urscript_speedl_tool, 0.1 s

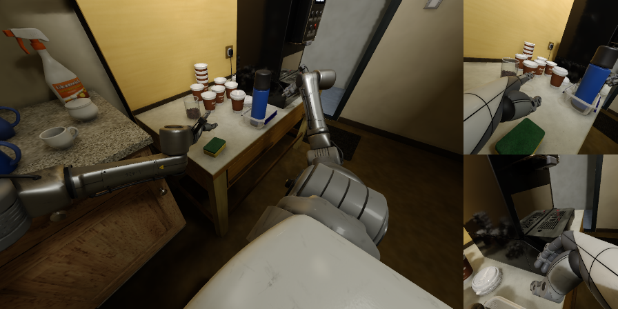R 292 347 841, -61 69 39, 53 -2 85, 24, tips 15 31 134, 25 71 135, 7 71 135, -11 72 131. L -52 381 523, 70 63 35, 37 10 -92, 59, tips 26 -88 116, 37 -158 100, 6 -169 107, -25 -160 101. Camera 475, 0 70 72, 100 0 0

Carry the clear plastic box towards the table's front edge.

halt
